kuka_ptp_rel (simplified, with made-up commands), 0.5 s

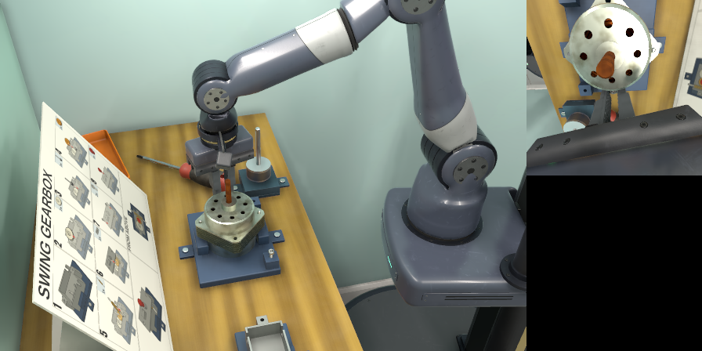R joints -9 28 83 0 69 -108, 504 67 84, -1 0 -100, 89 45 -1, 14. Torso joints 419. Base. Camera 417 885 791, 1 -77 -63, -100 0 -1

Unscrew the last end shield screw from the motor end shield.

PTP_REL {A1 -0.05, A2 -0.48, A3 0.68, A4 -0.01, A5 -0.34, A6 30.63}
GRIP(6.6)
